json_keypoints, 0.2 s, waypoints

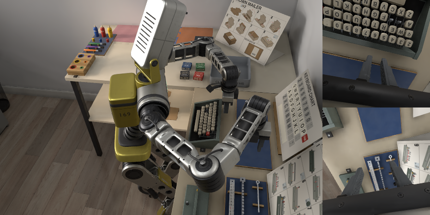R 392 -276 181, 0 0 -100, 96 -27 0, 60. L 385 29 87, -1 0 -100, 25 97 0, 20. Base. Camera 73 -932 1051, 1 73 -69, 99 -7 -7
{"right": {"points": [392.6, -275.9, 300.9, 354.0, -265.2, 180.9, 430.7, -286.9, 180.8]}, "left": {"points": [386.0, 29.9, 207.3, 390.3, 48.8, 87.3, 380.3, 10.1, 87.4]}, "base": [0.0, 0.0, 0.000]}

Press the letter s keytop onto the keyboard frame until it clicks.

{"right": {"points": [392.7, -276.0, 300.5, 354.1, -265.3, 180.6, 430.8, -287.0, 180.5]}, "left": {"points": [443.2, 54.1, 201.3, 447.9, 73.2, 81.3, 438.1, 34.4, 81.4]}, "base": [-0.1, -0.1, 0.000]}
